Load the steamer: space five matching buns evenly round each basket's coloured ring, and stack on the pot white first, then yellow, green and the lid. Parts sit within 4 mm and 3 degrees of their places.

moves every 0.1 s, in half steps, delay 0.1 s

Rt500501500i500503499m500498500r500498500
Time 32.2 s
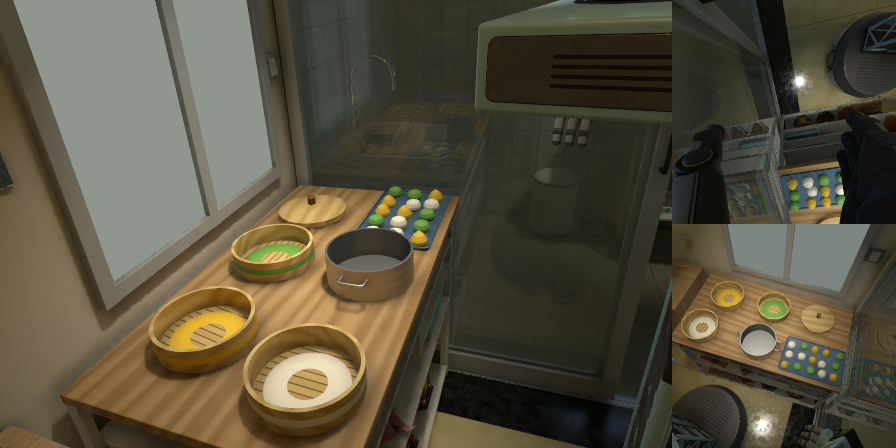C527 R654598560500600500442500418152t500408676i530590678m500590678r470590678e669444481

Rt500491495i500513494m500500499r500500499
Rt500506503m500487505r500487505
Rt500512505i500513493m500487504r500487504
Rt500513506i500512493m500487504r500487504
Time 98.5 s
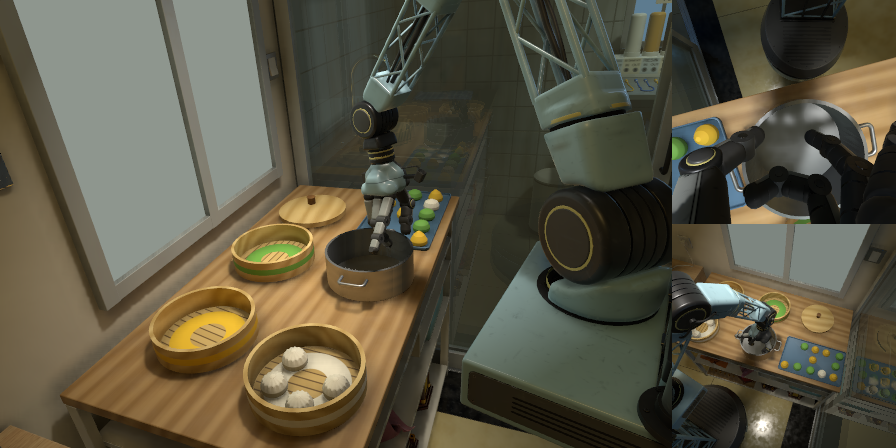C527 R526633499513598483436496423053t500462675i530629653m500539678r470475619e567476457

R547500611503506499500
R547500611500506500500
R544500612500508500500
R544502612503508499500
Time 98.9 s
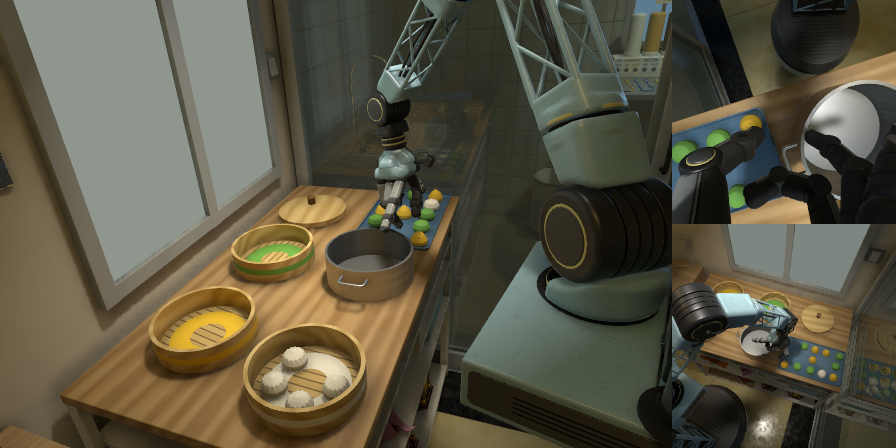C527 R535633522513598483433496426053t500462675i530629653m500539678r470475619e571482468

R545502610503508499500
R547500611503506499500
R547500611502506501500
R545502610502506501500
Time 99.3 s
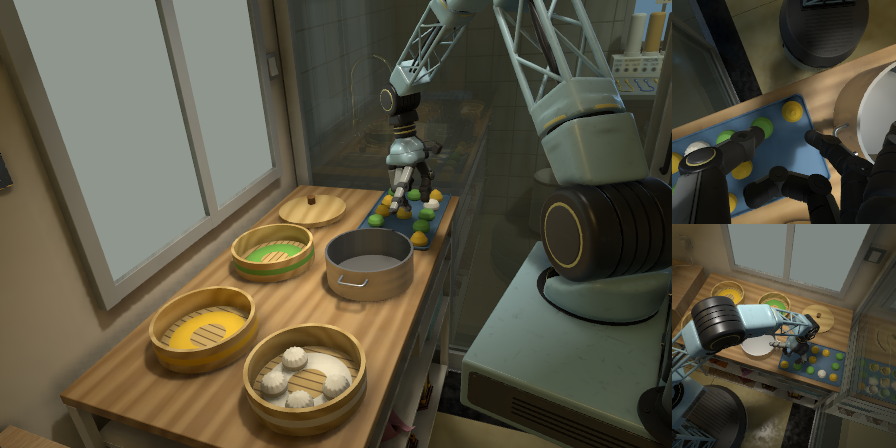C527 R544633545512598482429496430053t500462675i530629653m500539678r470475619e575490478

R547502611501508498500
R545506610501508498500
R543512609503506499500
R542524602502506501500
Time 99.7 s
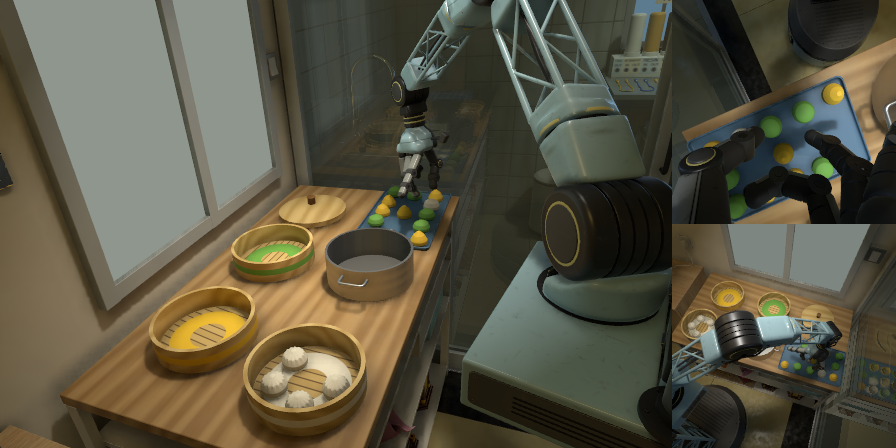C527 R553633568511598481425496434053t500462675i530629653m500539678r470475619e578502490

R538534591502506501500
R526542564
R515540535503504499500
R504524511
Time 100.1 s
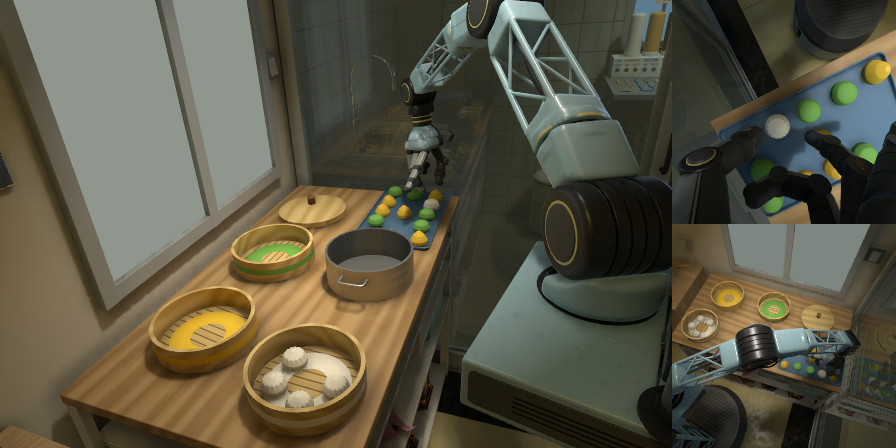C527 R561640586510598481423495436053t500462675i530629653m500539678r470475619e581517501

hold
hold
hold
hold
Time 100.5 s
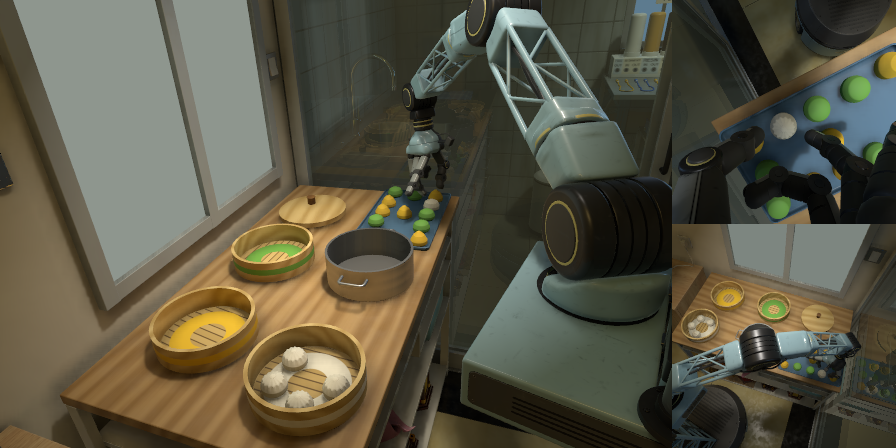C527 R561643588510598481422496437053t500462675i530629653m500539678r470475619e580519502

R498516499
R498534499
R498550499
R500552500
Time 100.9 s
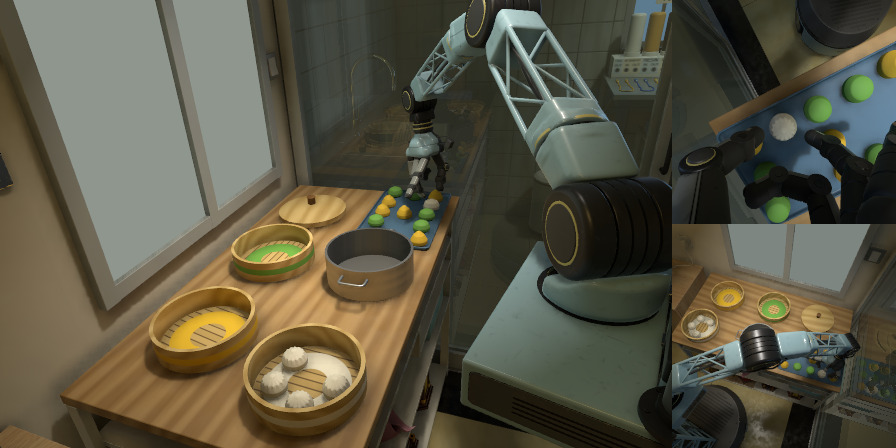C527 R561646587510598482422496437053t500462675i530629653m500539678r470475619e580521503

R501542498
R500532500
R500518500
R500510500
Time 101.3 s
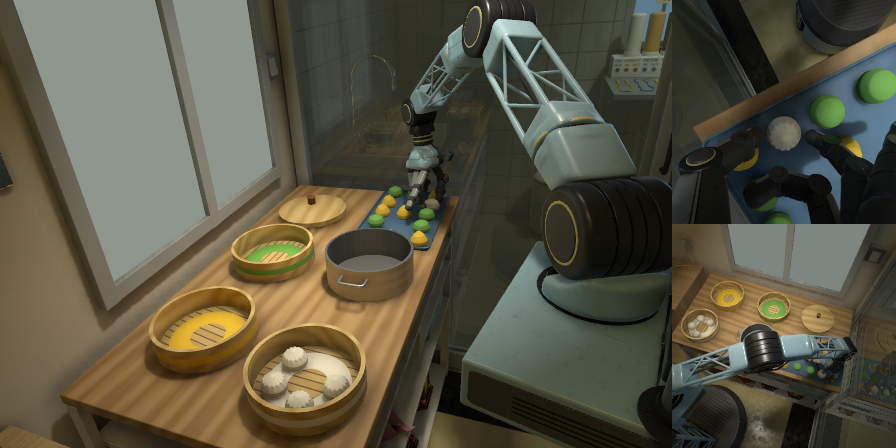C527 R561655588510598481422496437053t500462675i530629653m500539678r470475619e580525506

R500504500
hold
hold
Rt500503501m500495501
hold
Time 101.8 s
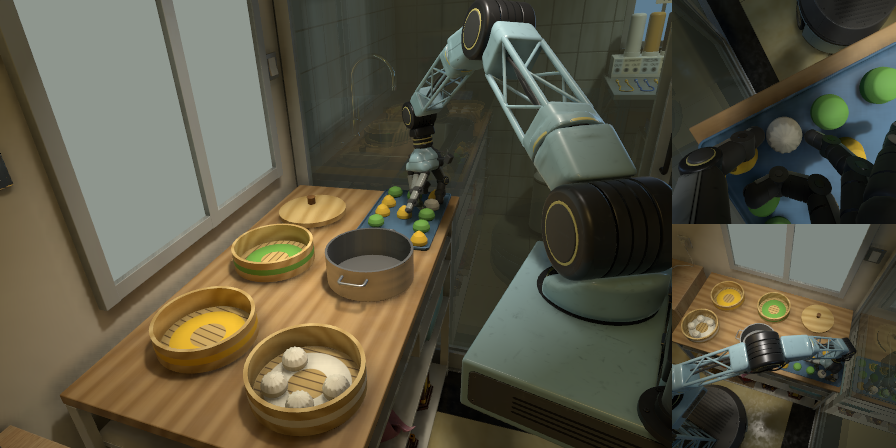C527 R561656588510598482422496437053t500462675i530629653m500538678r470475619e580526506

Rm500495500
Rt500502500m500494500
Rm500493499
Rt500503499
Rt500504499
Rt500506499
Rt500507498
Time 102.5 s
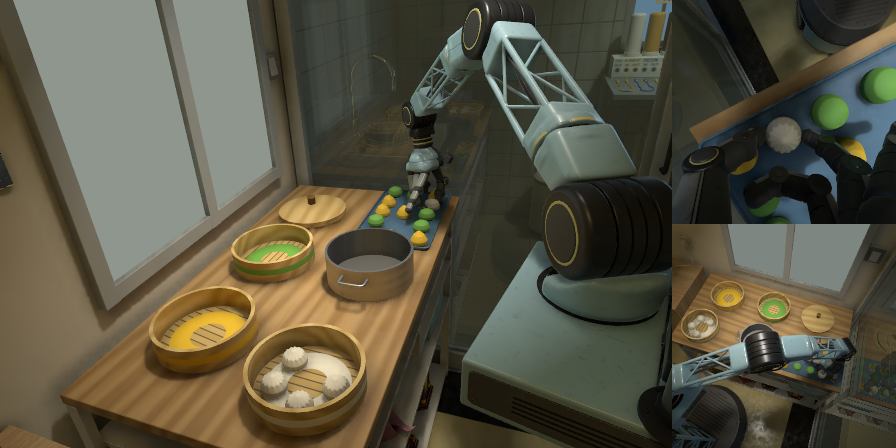C527 R561656588510598482422496437045t500464676i530629653m500533679r470475619e580526506

Rt500508498
hold
hold
R499478497
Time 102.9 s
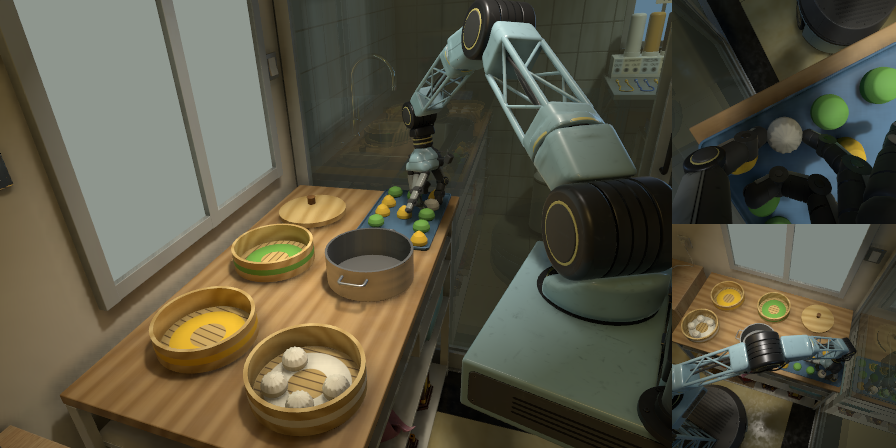C527 R561656588510598482422496437045t500466675i530629653m500534679r470475619e580526506

R498450495500498500500
R492418483500490500500
R484404467500480500500
R472408444500474500500
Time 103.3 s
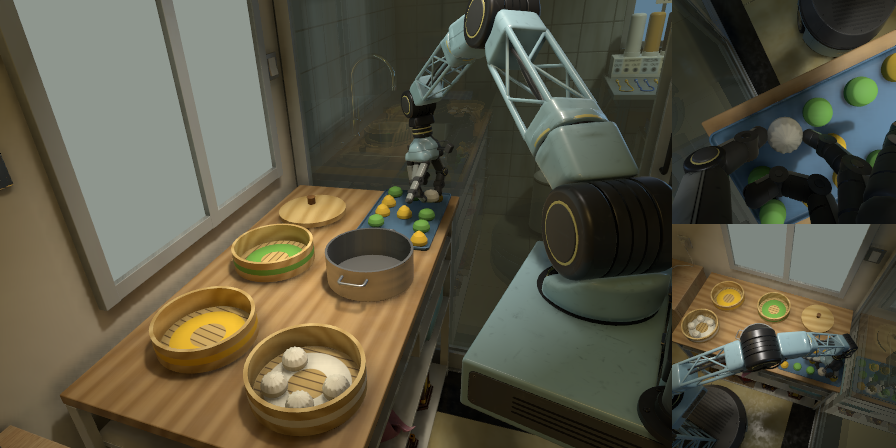C527 R560645585511598482425496434045t500467675i530629653m500534679r470475619e580520503

R462422422500470500500
R456442406498470499500
R451458399498472499500
R450472397498472499500
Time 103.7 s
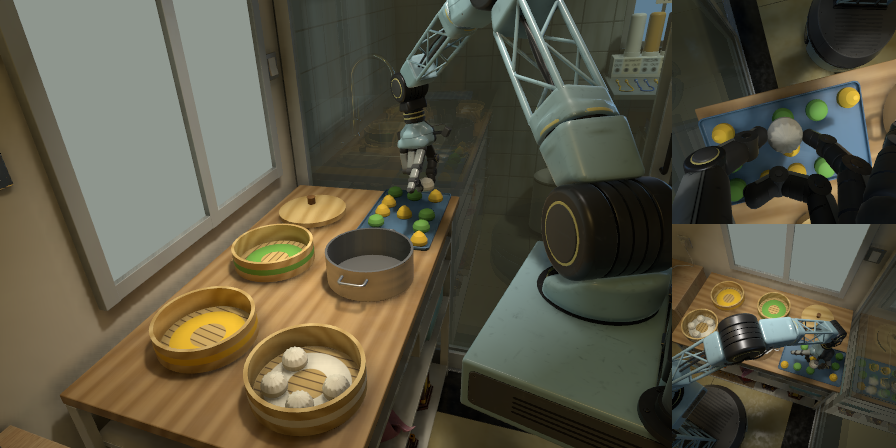C527 R553630569514598485440497420045t500467675i530629653m500534679r470475619e579502490

R449480394498472499500
R450488392498472499500
R450492392498472499500
R448496391497472501500
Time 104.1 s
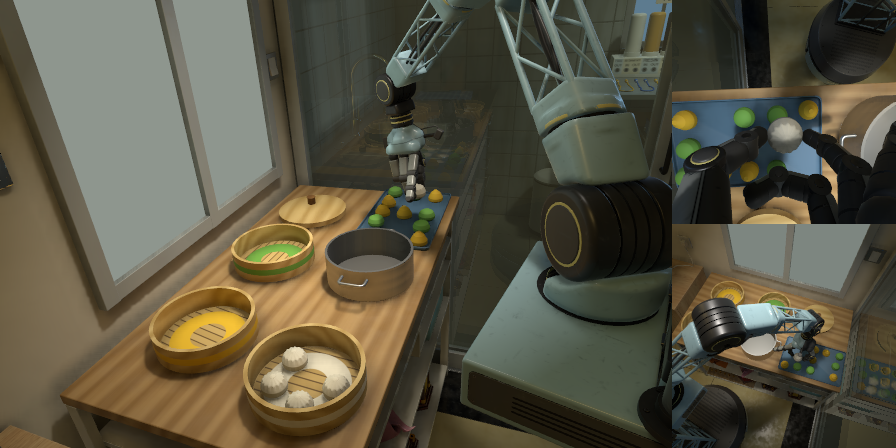C527 R543627548517598489457497410045t500467675i530629653m500535679r470475619e575489477

R448498391497472501500
R449500392498472499500
R449500392500472500500
R449498392499472502500
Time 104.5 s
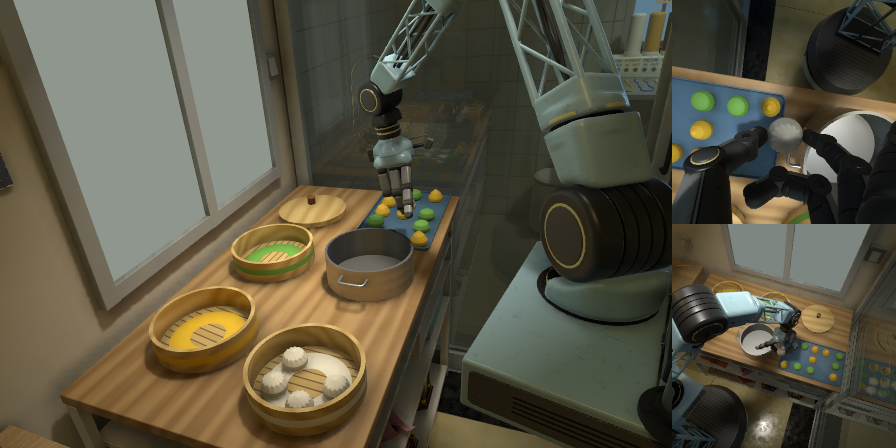C527 R533627526520598492476497403045t500467675i530629653m500535679r470475619e572481466

R448498390497472501500
R450498392498472499500
R448500391498470499500
R449498392498472499500
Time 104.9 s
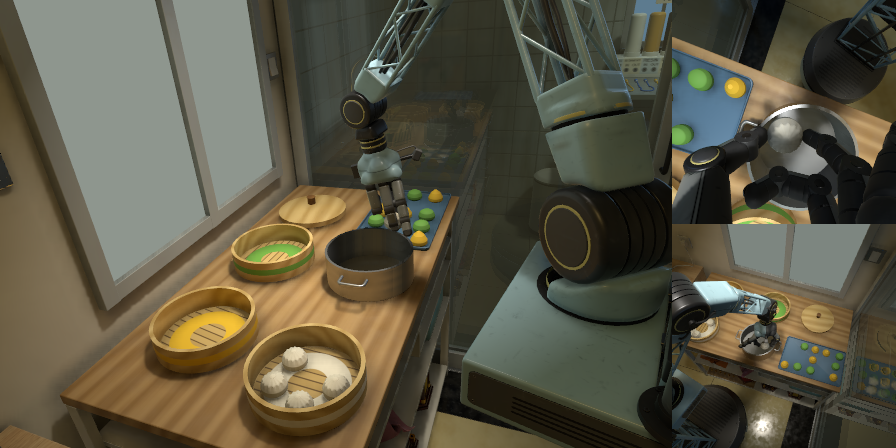C527 R522627504521598497496497400045t500467675i530629653m500535679r470475619e568475455

R450500392497472501500
R450500392499472502500
R449498392499472502500
R448498391498472499500
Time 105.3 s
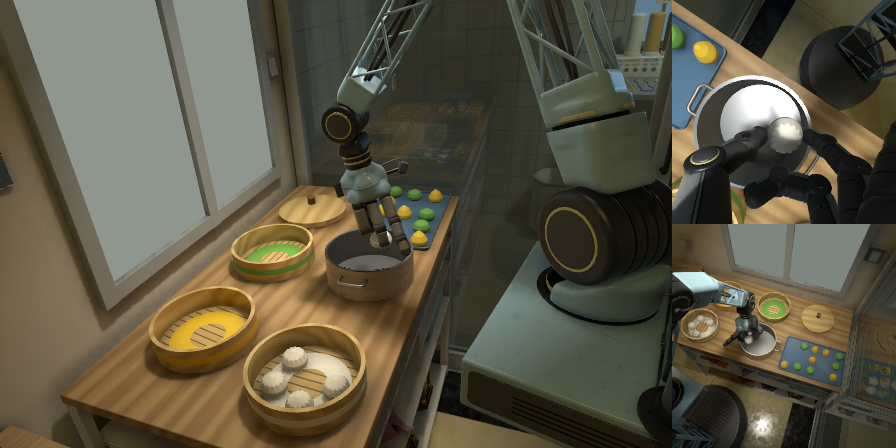C527 R513627482521598501517497401045t500467675i530629653m500535679r470475619e563471446

R449500392498472499500
R450500390498472499500
R450498390499472502500
R450502392497472501500
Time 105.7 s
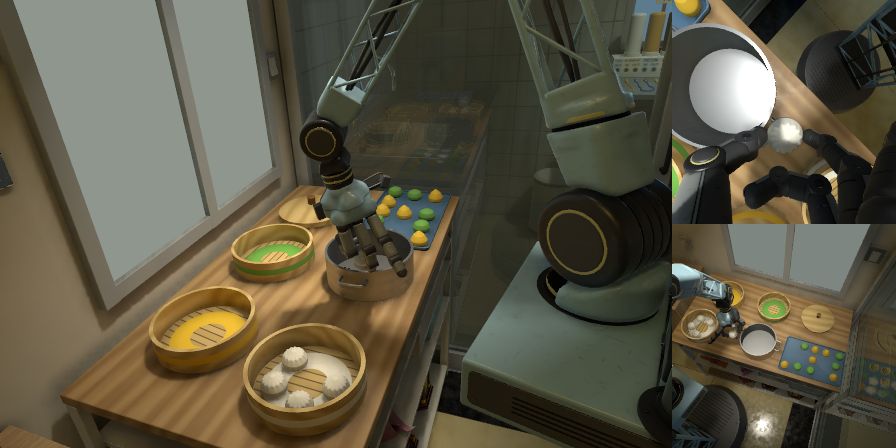C527 R502626460521598505536497407045t500467675i530629653m500535679r470475619e558469438

R449504392497472501500
R450508392498470499500
R451512393500470500500
R451522395499472502500
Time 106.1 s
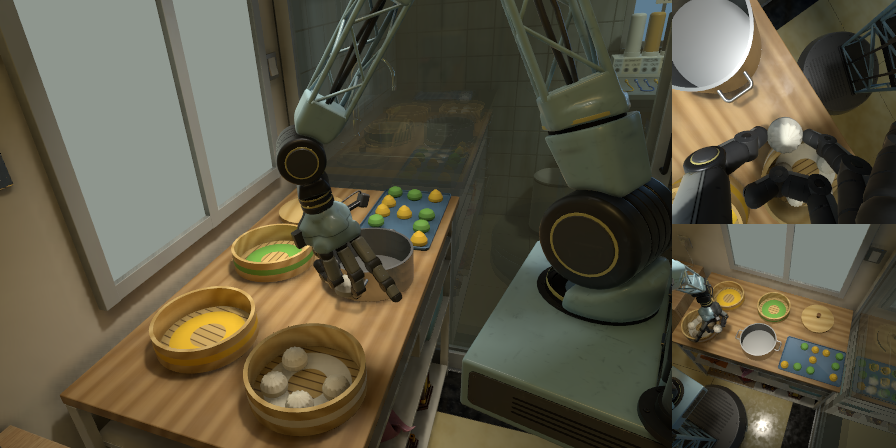C527 R492628438520598509555497416045t500467675i530629653m500535679r470475619e551469433

R454534401497474501500
R467546426497476501500
R480550456498482499500
R493538482499490502500
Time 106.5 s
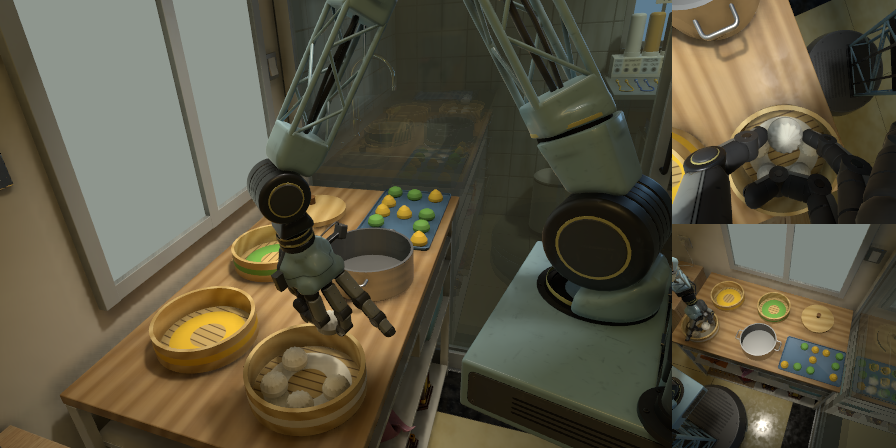C527 R484635421518598512569497427045t500467675i530629653m500535679r470475619e539473431

R498520495
R500508500
hold
hold
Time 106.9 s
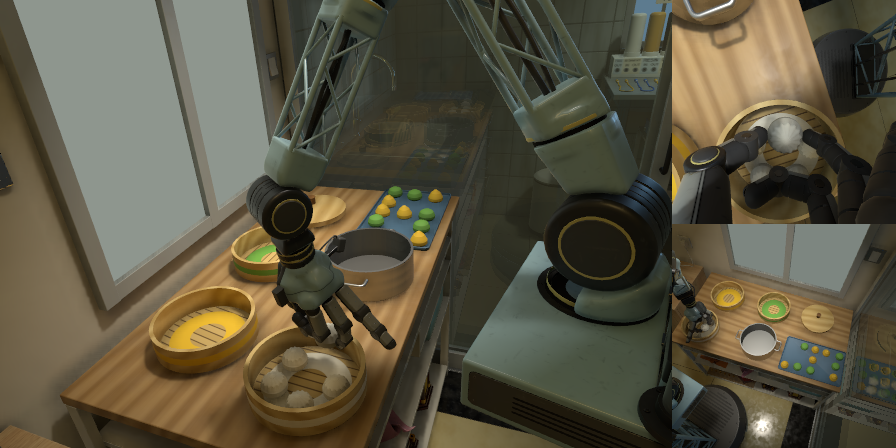C527 R484639419517598513571497429045t500467675i530629653m500535679r470475619e533476432

hold
hold
R500518500t500497501
R500536500t500496501
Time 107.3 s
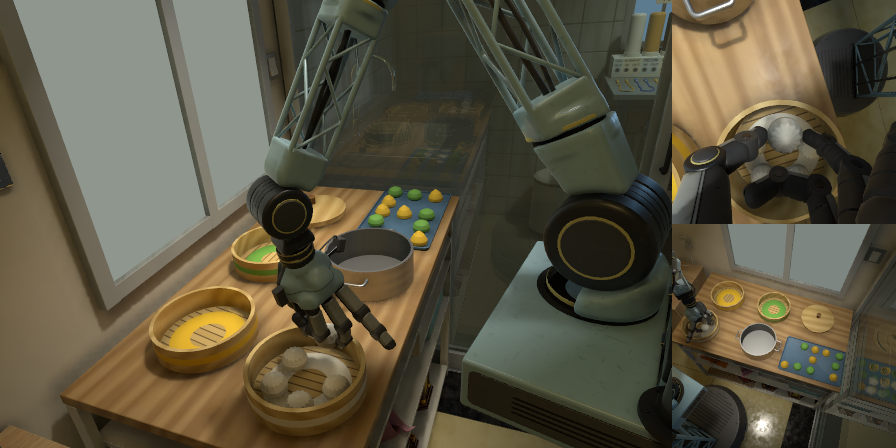C527 R483639419516598512571497429045t500467675i530629653m500535679r470475619e533476432

R500554500t500495502
R498556499t500498501
R500548500t500502500
R500532500500500500500t500507498
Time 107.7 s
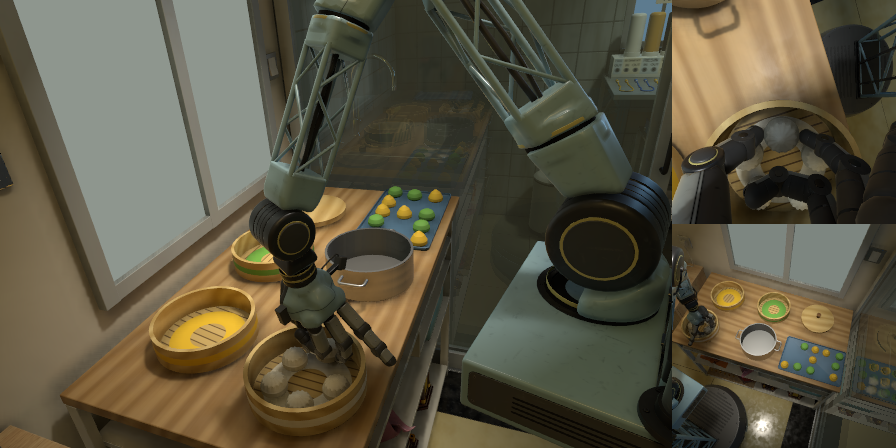C527 R483650419517598512571497429046t500461677i530629653m500530679r470475619e525481434

R500518500
R500510500
R500504500t500504499
Rt500505499
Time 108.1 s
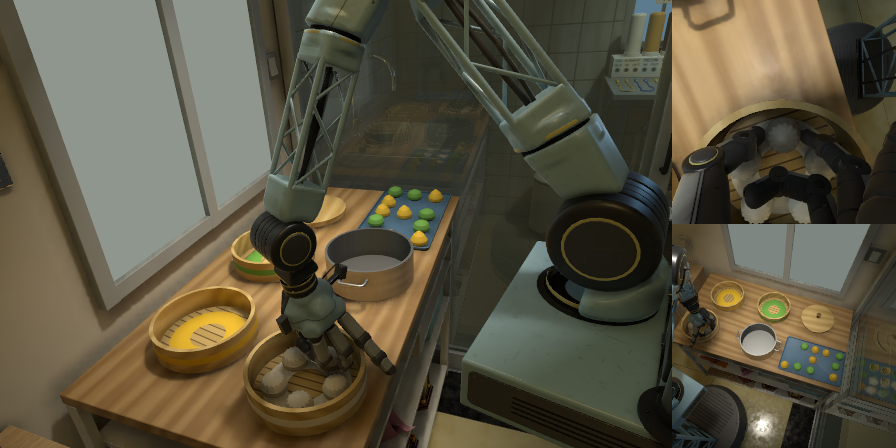C527 R483654419517598512571497429045t500463676i530629653m500532679r470475619e521484435

Rt500506499
Rt500508499
R500500500t500509498
Rt500499499m500505500
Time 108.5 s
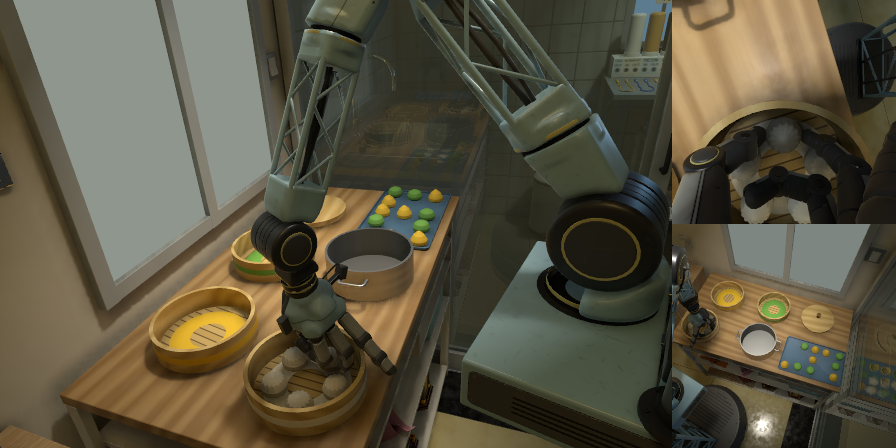C527 R483654419517598512571497429045t500465676i530629653m500533679r470475619e521484435

Rt500495499
Rt500494499m500504499
Rt500493500m500502499
Rt500497501
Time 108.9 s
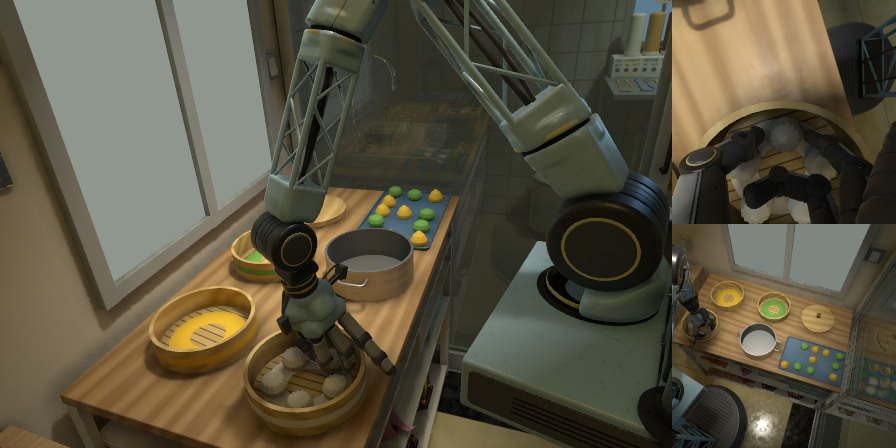C527 R483654419517598512571497429053t500462675i530629653m500538679r470475619e521484435

Rt500500501
hold
hold
Rt500501500
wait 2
R500478500
R501452503
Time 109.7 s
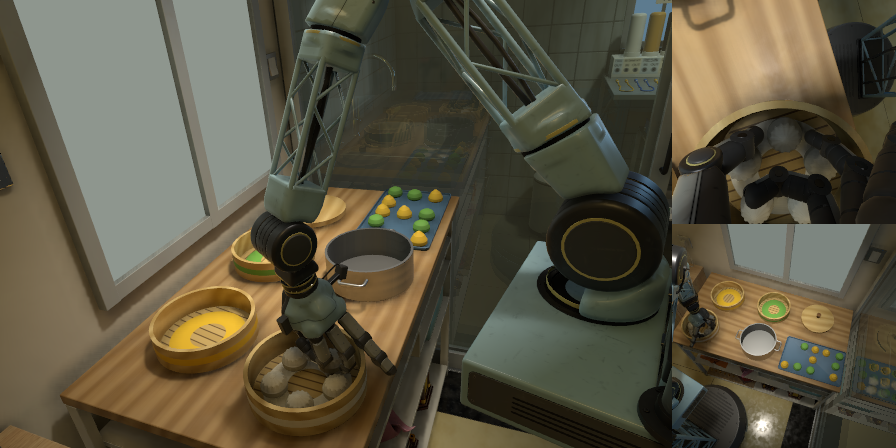C527 R483654419517598512571497429055t500461676i530629653m500539678r470475619e521484435

R504422511500504500500
R510410526500508500500
R520422559497512501500
R531446588497518501500
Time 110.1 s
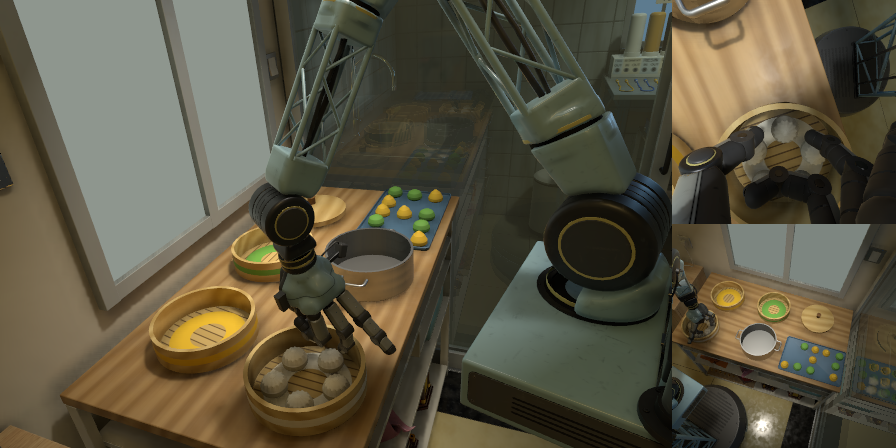C527 R484640421517598512569497428055t500461676i530629653m500539678r470475619e533476433

R537474608498522499500
R538488611500522500500
R541496610499522502500
R540498612499520502500
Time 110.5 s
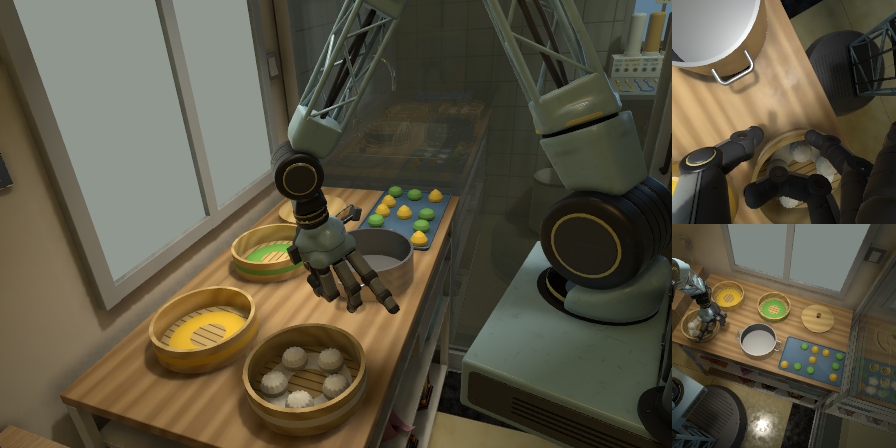C527 R491633441517598508559496419055t500461676i530629653m500539678r470475619e547472437

R540500612500520500500
R538500611500522500500
R539500609501522503500
R541500610501522503500
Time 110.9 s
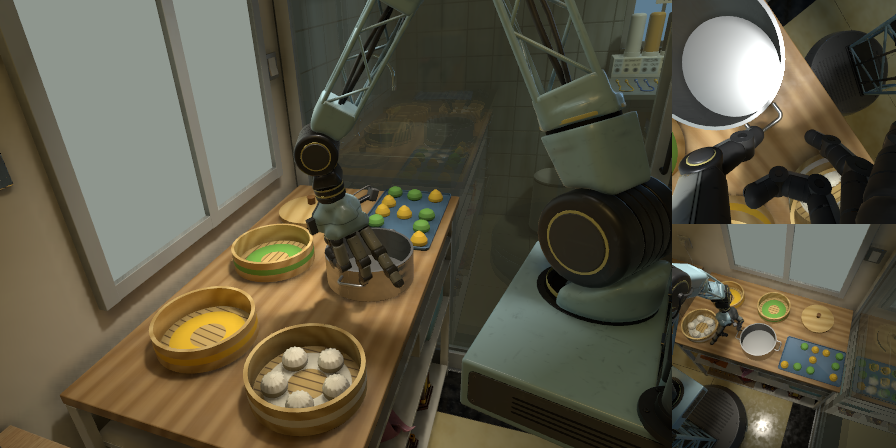C527 R499633463517598505546496411055t500461676i530629653m500539678r470475619e554472444

R541500610502520501500
R541500610500520500500
R540500612501520503500
R538500611501522503500
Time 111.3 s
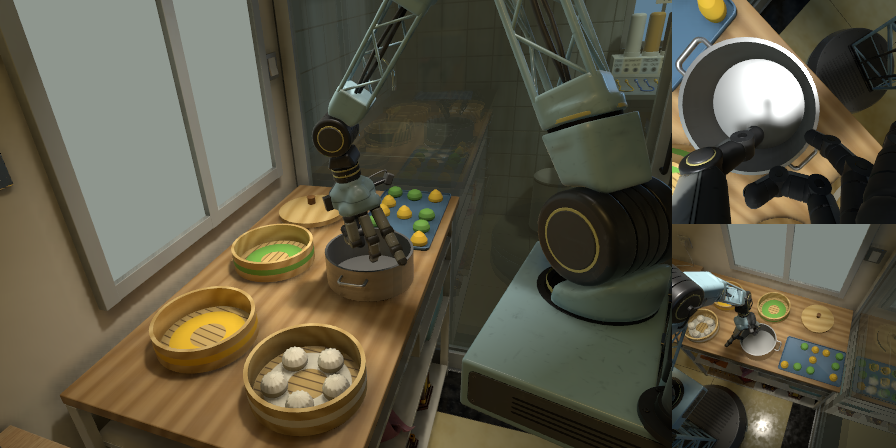C527 R507633485517599501532496405055t500461676i530629653m500539678r470475619e560475452

R539500609502522501500
R539500609502522501500
R539500609501520503500
R541500610501520503500
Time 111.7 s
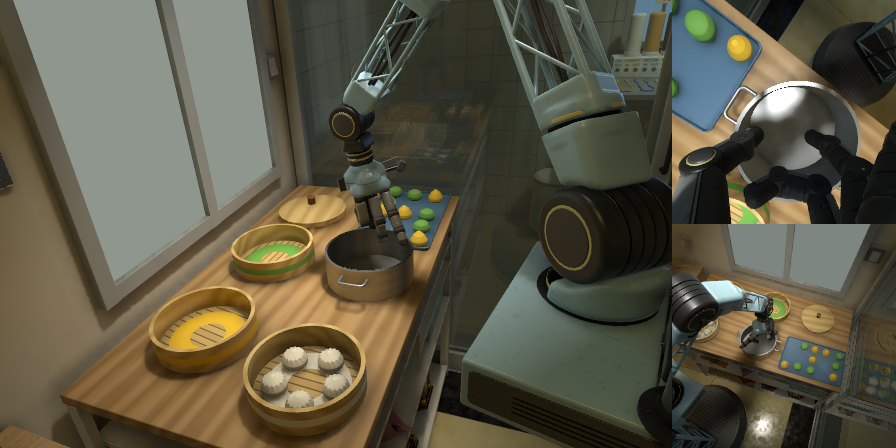C527 R514633508515599499517496402055t500461676i530629653m500539678r470475619e565479461

R541500610501520503500
R539500609502522501500
R539500609502522501500
R539500609501522503500
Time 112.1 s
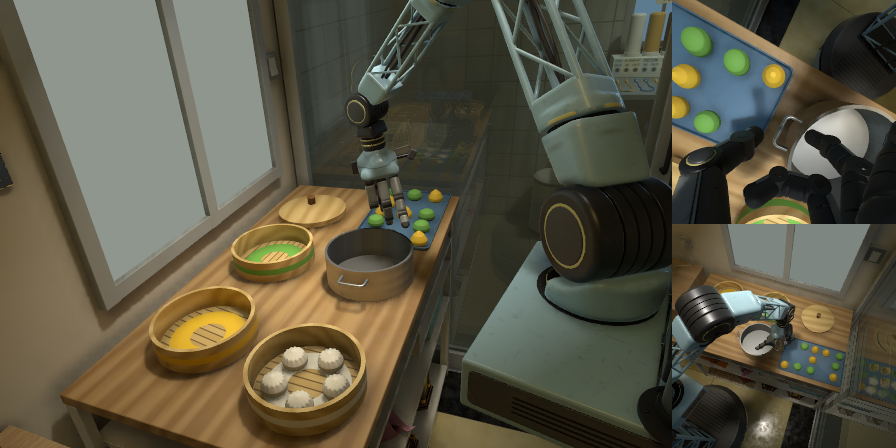C527 R522633530513599496503496400055t500461676i530629653m500539678r470475619e570485471

R539502609501520503500
R541504610502520501500
R539508609502520501500
R538514607504522502500
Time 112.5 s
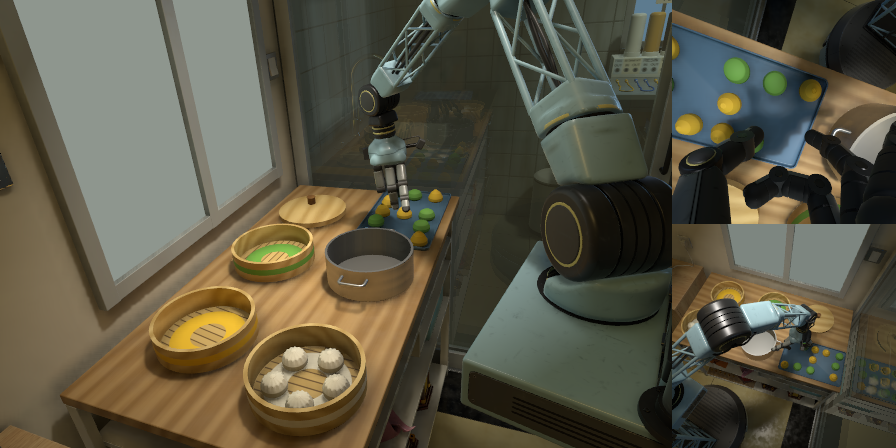C527 R530633552512599494488496401055t500461676i530629653m500539678r470475619e574493482

R539524600503520503500
R531534588501518503500
R522540560502514501500
R512538532503510499500
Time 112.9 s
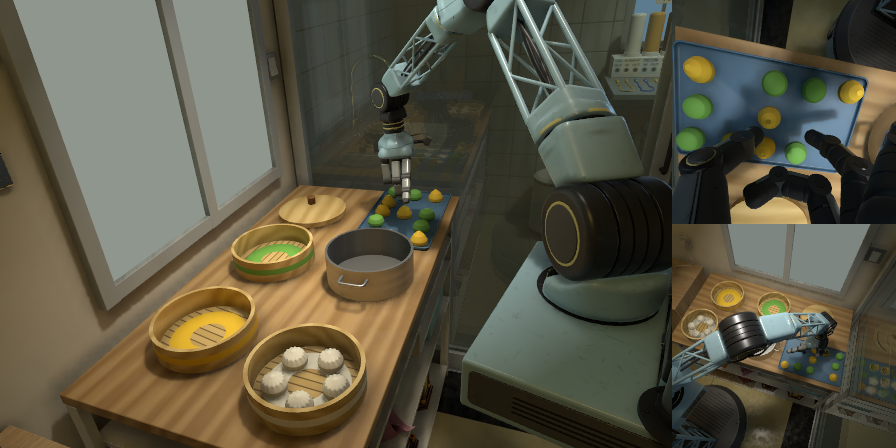C527 R537637573509599493474495404055t500461676i530629653m500539678r470475619e576505493

R502522510
R499508502502502501500
hold
hold
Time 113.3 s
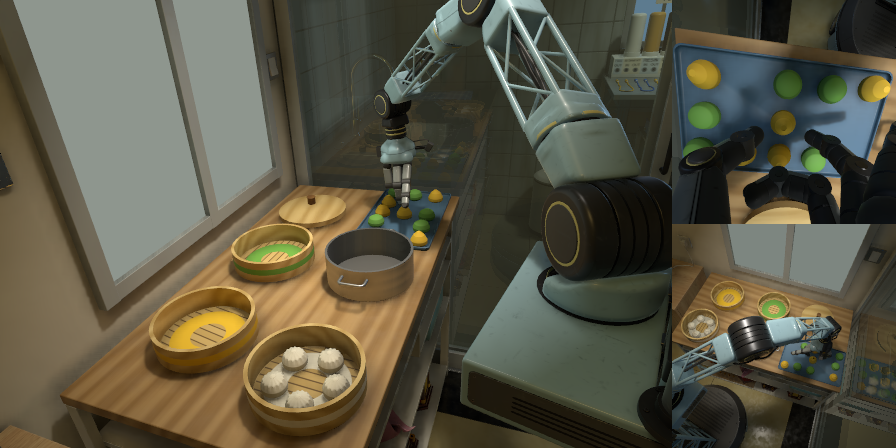C527 R539643577509599493469496405055t500461676i530629653m500539678r470475619e576510496

hold
R498516499i500499501
R498534499
R498550499
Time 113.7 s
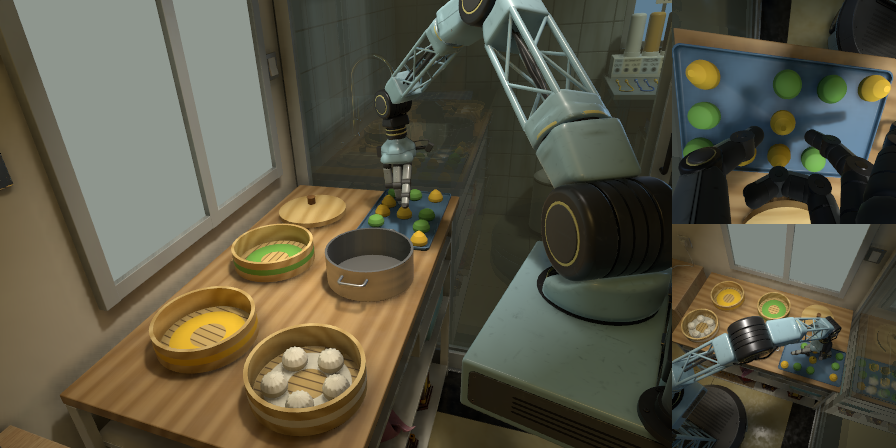C527 R539645577509599493469496405055t500461676i530629653m500539678r470475619e576511497

R499552502i500499501
R500544500
R500532500i500499501
R501520498
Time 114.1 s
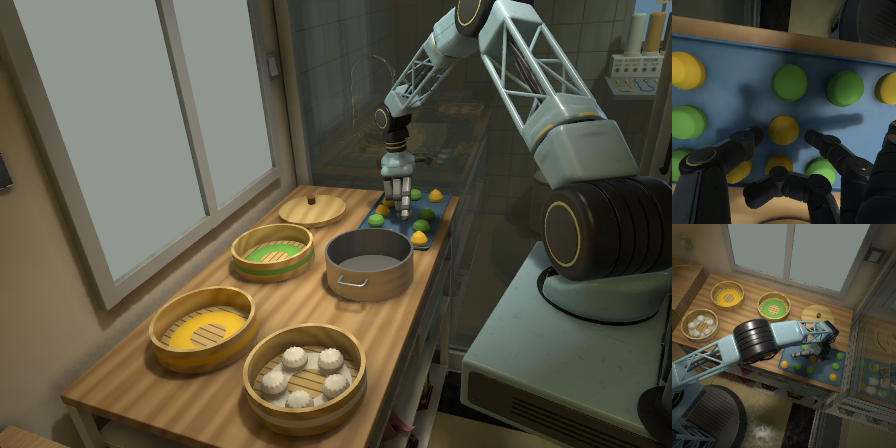C527 R538653577509599493469496405055t500461676i530628654m500539678r470475619e575516500

R501512498
hold
hold
Rt500499500m500492500
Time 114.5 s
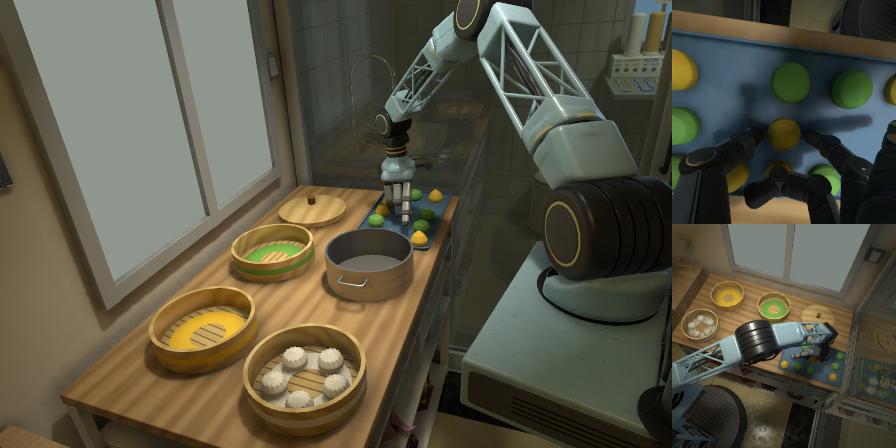C527 R538656577509599493469496405054t500461676i530627654m500539678r470475619e575517500

Rt500509500m500494501
Rt500512500m500494501
Rt500512499m500493500
Rt500512499m500492500
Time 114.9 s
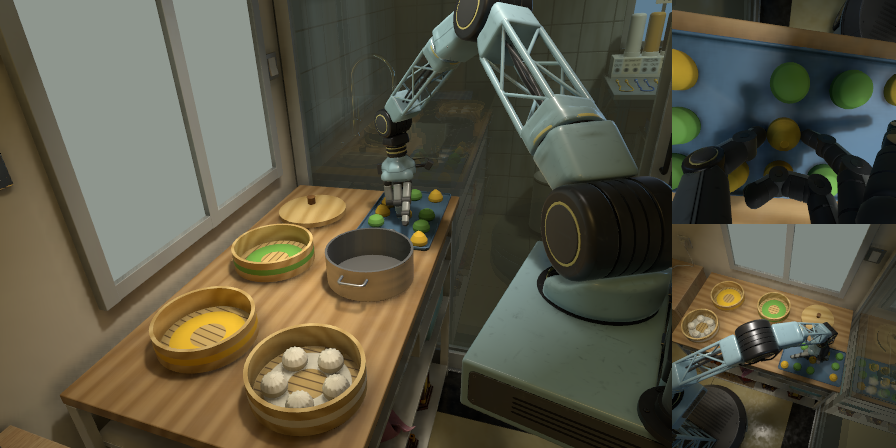C527 R538656577509599493469496405044t500466676i530627654m500533679r470475619e575517500

hold
R500502500t500508499m500491499
Rt500505498
Rt500502497
Rt500500496
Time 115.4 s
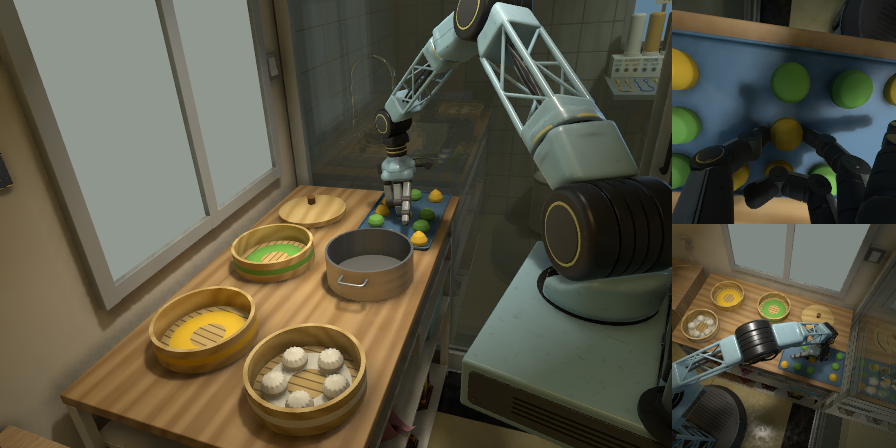C527 R538656577509599493469496405041t500470677i530627654m500535680r470475619e575517500

Rt500498496
hold
hold
R500476500
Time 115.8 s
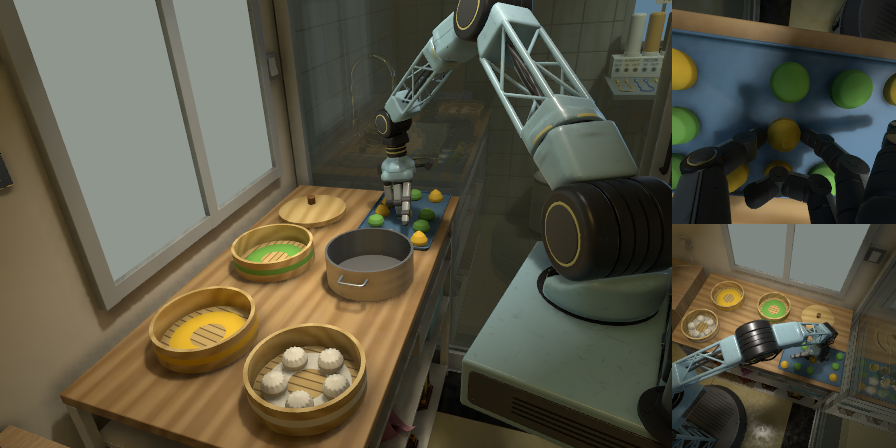C527 R538656577509599493469496405042t500466673i530627654m500531680r470475619e575517501

R497450497500498500500
R487420485502492501500t500504504
R473410468500486500500t500505504
R452412450500482500500
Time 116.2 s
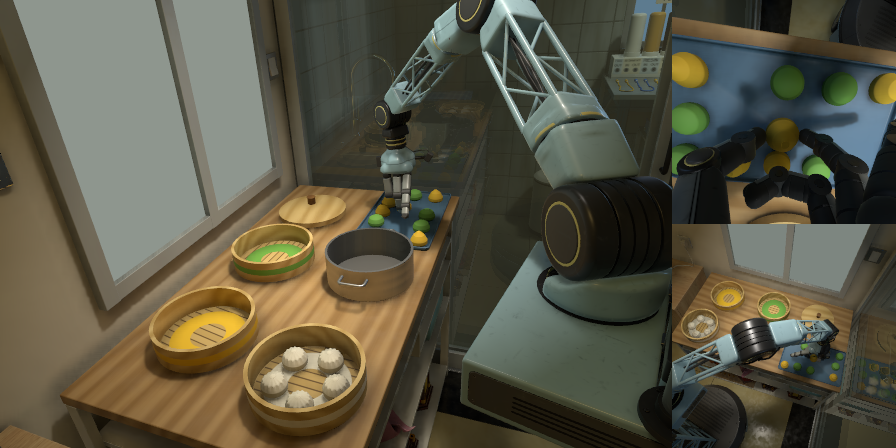C527 R538648576508599494471496404042t500465674i530627655m500530680r470475619e575512497

R437430435498480499500t500506503
R428452422498478499500t500509501
R421466417498478499500t500510499
R420478414500480500500
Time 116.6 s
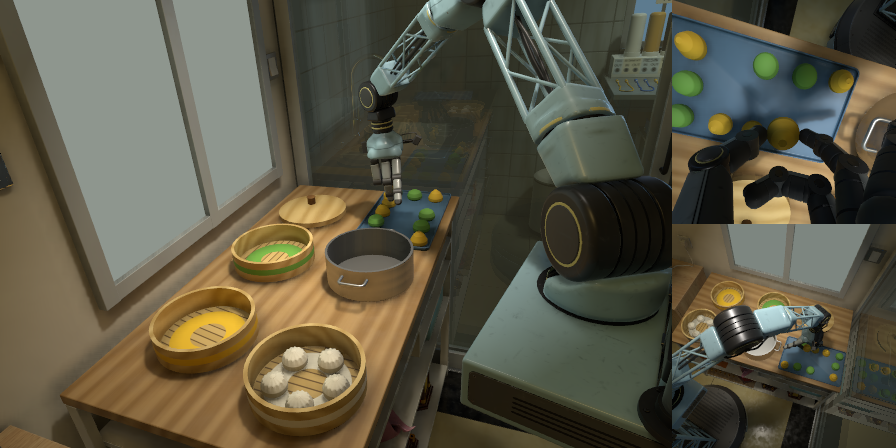C527 R526633564509599495485497401041t500466679i530627655m500531680r470475619e572500487

R418486413500480500500
R418494413498480499500
R418496413498480499500
R418500413500480500500
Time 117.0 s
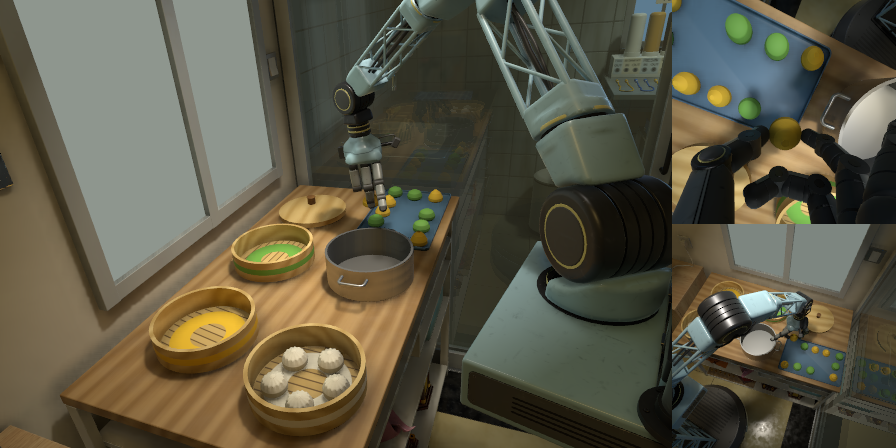C527 R510630546510599497499497400041t500469678i530627655m500533680r470475619e566493479

R418498413500478500500
R419500411499478502500
R418500413497480501500
R418498413498480499500
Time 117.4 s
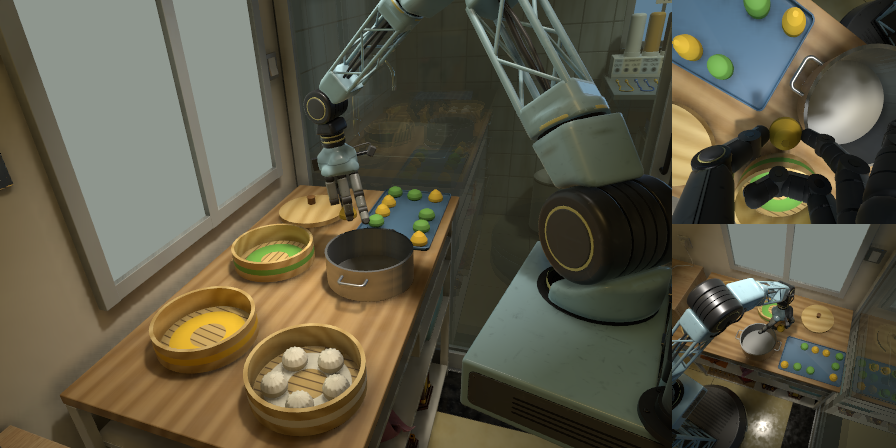C527 R493630529511599499515497401041t500469678i530627655m500533680r470475619e558490473

R418498413500480500500
R419500411499480502500
R421500412499480502500
R420500414498478499500
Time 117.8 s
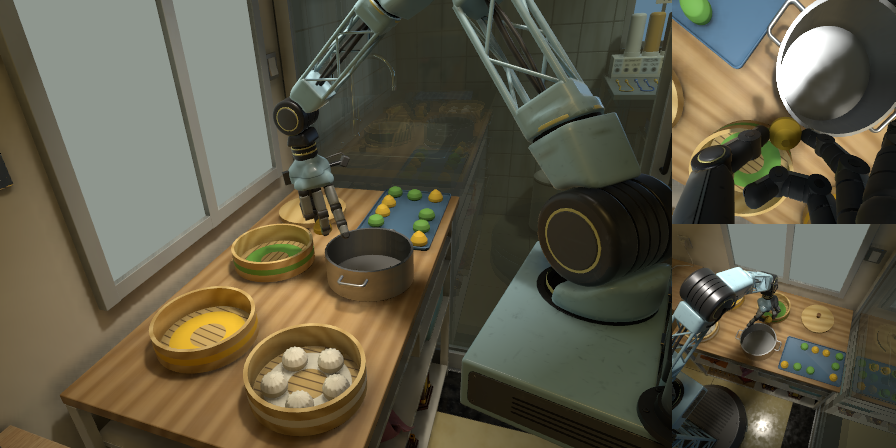C527 R477630511511599500528497404041t500469678i530627655m500533680r470475619e549489468

R418500413500478500500
R418500413500480500500
R418498413499480502500
R418500413499480502500
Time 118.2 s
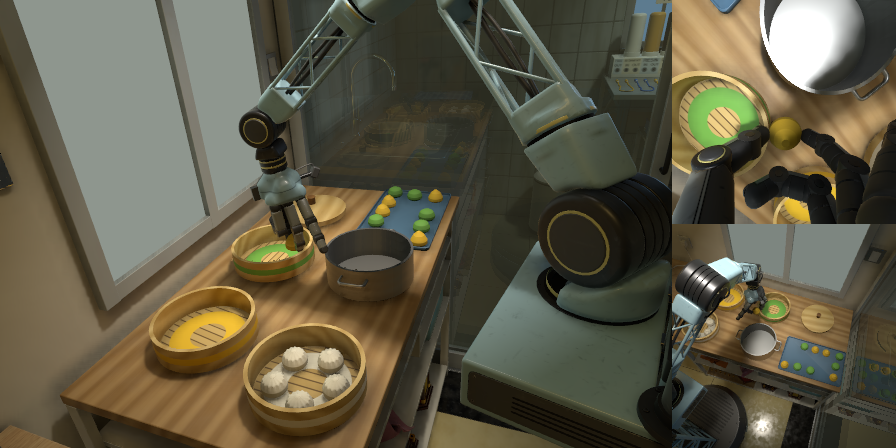C527 R461630493511599502542497409041t500469678i530627655m500533680r470475619e540490464

R418500413499480502500
R421502412500480500500
R419502411500478500500
R420508414500478500500
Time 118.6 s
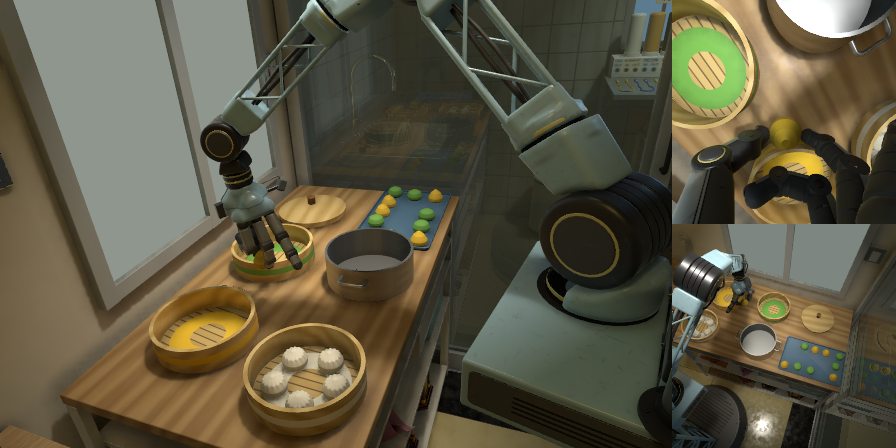C527 R442630473511599503556497417041t500469678i530627655m500533680r470475619e526493458

R425518418500480500500
R441532436499484502500
R460538456499488502500
R482532481499492502500
